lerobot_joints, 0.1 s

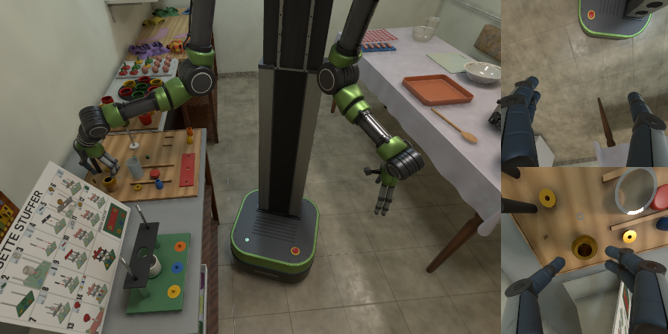R joints 48 7 79 -25 -54 -137, 375 -598 101, 0 2 -100, -15 99 2, 58, tips 0 -38 145, 12 38 146, -12 38 146. L joints 47 -18 90 -28 -100 -45, 170 389 24, 0 0 -100, -100 0 0, 126, tips 0 75 145, 12 -74 147, -12 -74 147. Torso joints 816. Base. Camera 906 117 809, -68 -20 -70, -26 96 -2
{"right_j1.pos": 47.7, "right_j2.pos": 6.9, "right_j3.pos": 78.7, "right_j4.pos": -25.1, "right_j5.pos": -54.3, "right_j6.pos": -137.5, "right_grip.pos": 46, "right_thumb_x.pos": 0.0, "right_thumb_y.pos": -37.6, "right_thumb_z.pos": 145.2, "right_index_x.pos": 11.5, "right_index_y.pos": 38.1, "right_index_z.pos": 146.5, "right_middle_x.pos": -11.5, "right_middle_y.pos": 37.8, "right_middle_z.pos": 146.4, "left_j1.pos": 46.8, "left_j2.pos": -18.1, "left_j3.pos": 90.0, "left_j4.pos": -28.2, "left_j5.pos": -100.5, "left_j6.pos": -44.7, "left_grip.pos": 100, "left_thumb_x.pos": 0.0, "left_thumb_y.pos": 75.2, "left_thumb_z.pos": 145.4, "left_index_x.pos": 11.5, "left_index_y.pos": -74.1, "left_index_z.pos": 146.5, "left_middle_x.pos": -11.5, "left_middle_y.pos": -74.1, "left_middle_z.pos": 146.5, "t1.pos": 815.9, "forward.pos": 0.0, "left.pos": 0.0, "turn_left.pos": 0.0}

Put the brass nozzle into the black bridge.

{"right_j1.pos": 47.7, "right_j2.pos": 6.9, "right_j3.pos": 78.7, "right_j4.pos": -25.1, "right_j5.pos": -54.2, "right_j6.pos": -137.4, "right_grip.pos": 49, "right_thumb_x.pos": 0.0, "right_thumb_y.pos": -40.2, "right_thumb_z.pos": 145.4, "right_index_x.pos": 11.5, "right_index_y.pos": 38.8, "right_index_z.pos": 146.8, "right_middle_x.pos": -11.5, "right_middle_y.pos": 38.9, "right_middle_z.pos": 146.7, "left_j1.pos": 46.8, "left_j2.pos": -18.1, "left_j3.pos": 90.0, "left_j4.pos": -28.2, "left_j5.pos": -100.5, "left_j6.pos": -44.7, "left_grip.pos": 100, "left_thumb_x.pos": 0.0, "left_thumb_y.pos": 75.2, "left_thumb_z.pos": 145.4, "left_index_x.pos": 11.5, "left_index_y.pos": -74.1, "left_index_z.pos": 146.5, "left_middle_x.pos": -11.5, "left_middle_y.pos": -74.1, "left_middle_z.pos": 146.5, "t1.pos": 815.9, "forward.pos": 0.2, "left.pos": -0.1, "turn_left.pos": 0.0}
